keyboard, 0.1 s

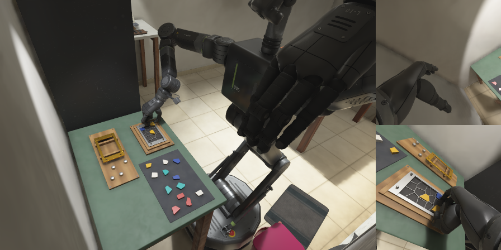R -136 731 848, -3 100 -1, -86 -3 -51, 7, tips 18 31 107, 18 61 108, 6 44 65, -10 42 57, -22 41 52. L 133 178 231, 0 100 0, 85 0 52, 96, tips 15 12 123, 21 -106 124, 4 -106 125, -13 -107 122, -28 -104 102. Base. Camera 756, 4 65 76, 100 -6 0

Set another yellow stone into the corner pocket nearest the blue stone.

R> f1 x7
